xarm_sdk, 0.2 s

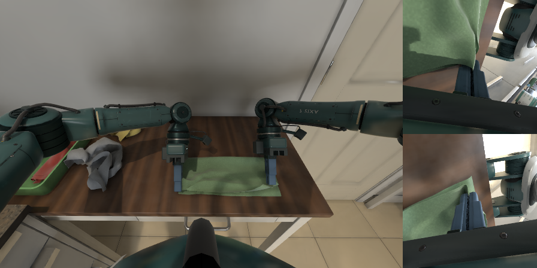R 367 -202 875, -73 0 -69, -69 0 73, 2. L 349 66 869, -72 0 -70, -70 0 72, 2. Base. Head 0 42. Camera 113 0 1283, 74 0 -67, 0 -100 0
right.set_servo_cartesian([367.1, -202.1, 874.6, 133.3, -0.2, -89.9])
right.set_gripper_position(13)
left.set_servo_cartesian([349.5, 65.8, 869.4, 134.3, -0.1, -89.7])
left.set_gripper_position(14)
base.move(0.0, 0.0, 0.0)
head.move(0.0, 41.9)

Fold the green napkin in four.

right.set_servo_cartesian([365.1, -202.1, 871.6, 133.3, -0.3, -89.9])
right.set_gripper_position(21)
left.set_servo_cartesian([348.5, 65.8, 868.6, 134.2, -0.1, -89.8])
left.set_gripper_position(22)
base.move(0.0, -0.1, 0.0)
